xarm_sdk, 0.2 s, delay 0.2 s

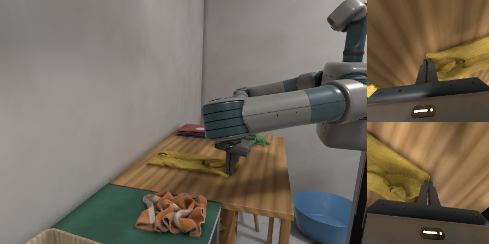R 447 -59 776, 10 4 -99, -92 -37 -10, 4. L 454 61 781, 7 -34 -94, 98 -15 13, 4. Base. Camera 334 1135 1254, 28 -93 -24, -96 -29 1
right.set_servo_cartesian([447.1, -59.0, 775.6, -174.1, -0.2, -68.4])
right.set_gripper_position(30)
left.set_servo_cartesian([454.3, 60.8, 780.7, 172.2, 18.8, 78.6])
left.set_gripper_position(24)
base.move(0.0, 0.0, 0.0)

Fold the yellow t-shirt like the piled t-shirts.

right.set_servo_cartesian([455.5, -59.6, 798.3, -174.8, 2.5, -70.5])
right.set_gripper_position(0)
left.set_servo_cartesian([462.5, 60.5, 804.7, 173.3, 17.5, 80.1])
left.set_gripper_position(0)
base.move(0.0, 0.1, 0.0)
